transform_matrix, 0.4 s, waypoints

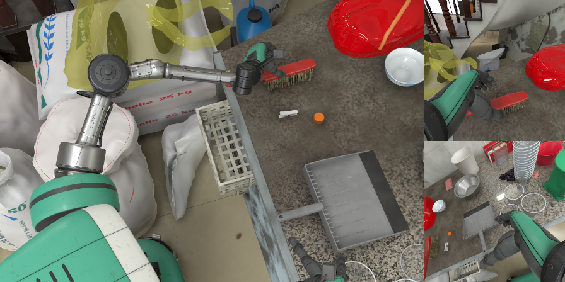R 577 -53 1037, 15 77 -62, 75 -49 -44, 96, tips 15 -12 123, 21 106 124, 4 106 125, -13 107 122, -28 104 102. L 697 501 872, 64 -1 -77, -1 -100 1, 66, tips 15 -6 125, 21 -88 126, 4 -87 125, -12 -88 122, -27 -90 109. Camera 375 -148 2001, 6 38 -92, 96 -28 -5
right matrix: 0.644 0.751 0.147 0.577 0.400 -0.494 0.772 -0.053 0.652 -0.438 -0.619 1.037; gripper: 0.096; thumb: 0.015 -0.012 0.123; index: 0.021 0.106 0.124; middle: 0.004 0.106 0.125; ring: -0.013 0.107 0.122; little: -0.028 0.104 0.102
left matrix: 0.772 -0.006 0.636 0.697 0.003 -1.000 -0.013 0.501 0.636 0.012 -0.772 0.872; gripper: 0.066; thumb: 0.015 -0.006 0.125; index: 0.021 -0.088 0.126; middle: 0.004 -0.087 0.125; ring: -0.012 -0.088 0.122; little: -0.027 -0.090 0.109

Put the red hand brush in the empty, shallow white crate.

right matrix: 0.644 0.751 0.148 0.577 0.400 -0.494 0.772 -0.053 0.653 -0.438 -0.618 1.037
left matrix: 0.772 -0.006 0.636 0.713 0.002 -1.000 -0.013 0.502 0.636 0.011 -0.772 0.837; gripper: 0.055; thumb: 0.015 -0.011 0.125; index: 0.021 -0.081 0.126; middle: 0.004 -0.079 0.125; ring: -0.012 -0.080 0.122; little: -0.028 -0.082 0.109
